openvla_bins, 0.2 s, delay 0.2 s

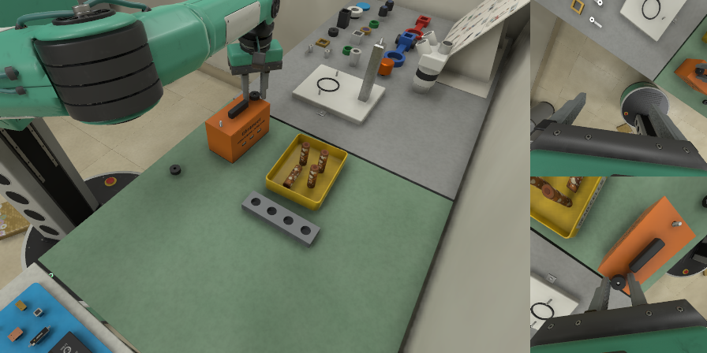R -25 -195 767, -3 63 78, -96 19 -19, 30. L -37 -543 794, -3 63 78, -19 76 -62, 110. Camera 582, 3 -63 -78

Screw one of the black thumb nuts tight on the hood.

128 128 128 132 70 58 70 128 128 128 128 128 128 255
